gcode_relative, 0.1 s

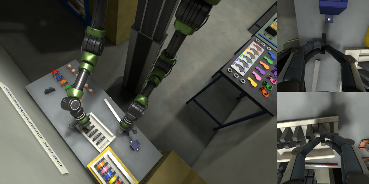R 625 5 919, 0 -2 -100, -21 -98 2, 9, tips 0 -13 145, 12 13 146, -12 13 146. L 509 242 902, 5 15 -99, 95 -31 0, 10, tips 0 15 145, 12 -13 147, -12 -13 147. Base. Camera 740 271 1916, -45 -10 -89, -51 84 17

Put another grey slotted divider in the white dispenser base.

T1 G91 G1 X-1.1 Y-5.0 Z6.1 A0.0 B0.0 C0.0 S13.5
T1 M100 (thumb) 0.0 -1.6 0.3
T1 M100 (index) 0.0 1.5 0.4
T1 M100 (middle) 0.0 1.5 0.3
T2 G91 G1 X0.0 Y0.0 Z0.0 A0.0 B0.0 C0.0 S4.2
T2 M100 (thumb) 0.0 2.0 0.0
T2 M100 (index) 0.0 1.3 0.0
T2 M100 (middle) 0.0 1.3 0.0
